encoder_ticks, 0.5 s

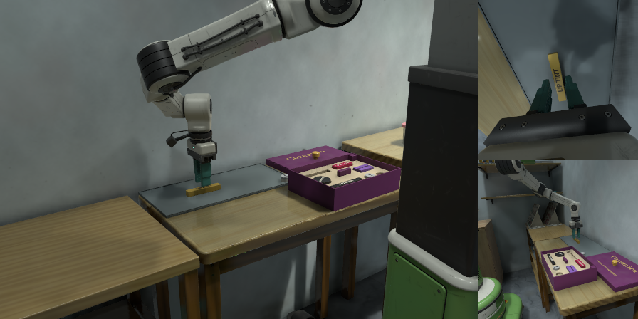R joints -73 71 115 88 -70 -65 56, 721 175 47, 0 0 -100, 99 17 0, 30. Torso joints 484. Base. Camera -523 523 535, 89 -33 -31, -36 -93 -2
1217,2860,3360,3054,1248,1303,2689,30,484,0,0,2048

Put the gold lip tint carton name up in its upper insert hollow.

1221,2840,3368,3028,1261,1318,2698,14,484,0,0,2048
